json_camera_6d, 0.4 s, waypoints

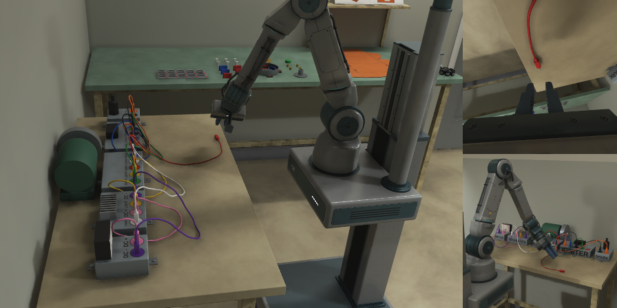R -34 -113 1653, -24 33 91, -97 -10 -22, 19. Base. Camera 1580, 5 -88 -48
{"arm": {"position": [-0.034, -0.113, 1.653], "rotation": [-0.020, 0.937, -0.349, -0.971, -0.102, -0.217], "gripper": 0.019}, "base": [0.000, 0.000, 0.000]}

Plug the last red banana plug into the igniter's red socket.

{"arm": {"position": [-0.037, -0.083, 1.676], "rotation": [0.147, 0.974, -0.175, -0.950, 0.090, -0.298], "gripper": 0.019}, "base": [0.000, 0.000, 0.000]}
